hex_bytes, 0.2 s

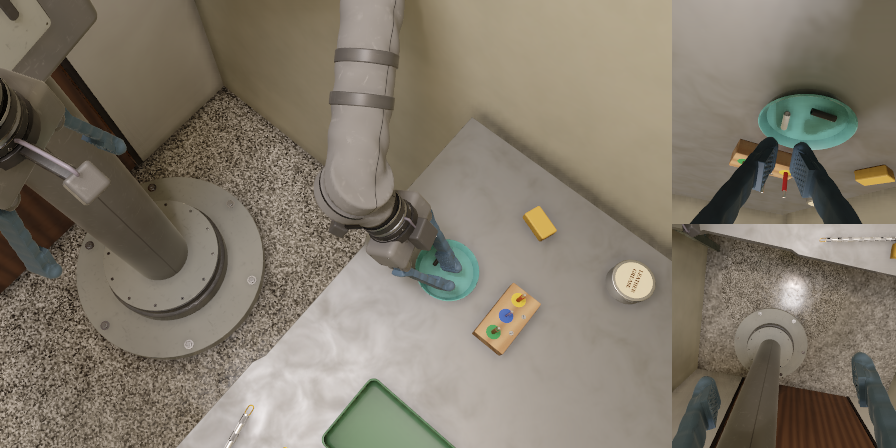R -265 563 217, 0 100 0, -34 0 -94, 124. L 153 883 223, 56 79 -25, 41 0 91, 13. Camera 1736, -1 95 32, 100 1 0

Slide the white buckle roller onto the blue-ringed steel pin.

80080080080080080000087380188C800800800E4A
